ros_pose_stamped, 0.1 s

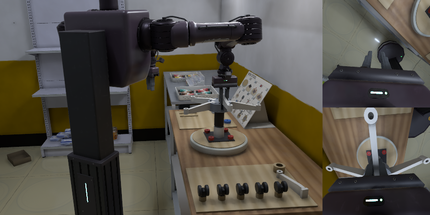R 466 -331 266, 0 0 -100, -53 85 0, 13. L 520 104 279, 0 0 -100, -44 -90 0, 25. Base. Camera -927 -746 693, 84 46 -30, 47 -88 -3
right_pose: {position: {x: 0.4655, y: -0.3314, z: 0.2658}, orientation: {x: 0.273, y: -0.962, z: -0.001, w: 0.002}}
right_gripper: {position: 0.0134}
left_pose: {position: {x: 0.5197, y: 0.1041, z: 0.2789}, orientation: {x: -0.975, y: 0.224, z: 0.001, w: 0.000}}
left_gripper: {position: 0.0248}
base: {forward: 0.0000, left: 0.0000, turn_left: 0.000}

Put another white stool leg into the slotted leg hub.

right_pose: {position: {x: 0.4659, y: -0.3321, z: 0.2607}, orientation: {x: 0.273, y: -0.962, z: -0.001, w: 0.002}}
right_gripper: {position: 0.0003}
left_pose: {position: {x: 0.5195, y: 0.1039, z: 0.2789}, orientation: {x: -0.974, y: 0.224, z: 0.001, w: 0.001}}
base: {forward: 0.0001, left: 0.0001, turn_left: 0.000}
